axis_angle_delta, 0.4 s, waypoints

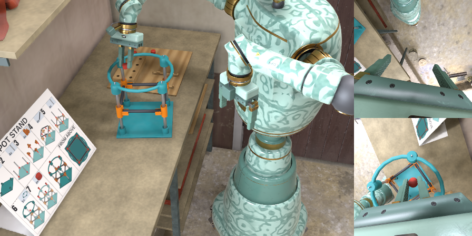R 504 -248 292, 23 24 -94, 70 -71 -1, 23. L 313 253 379, 0 0 -100, -23 97 0, 110. Base. Camera 807 1109 1228, -26 -71 -66, -93 37 -4

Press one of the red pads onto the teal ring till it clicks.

right position: 3.6 2.9 -0.4; rotation: -0.07 -0.56 -0.83 1.2; gripper: 0.0
left position: 0.0 0.0 0.0; rotation: -0.98 0.22 -0.02 0.1
base: 0.0 0.0 0.0
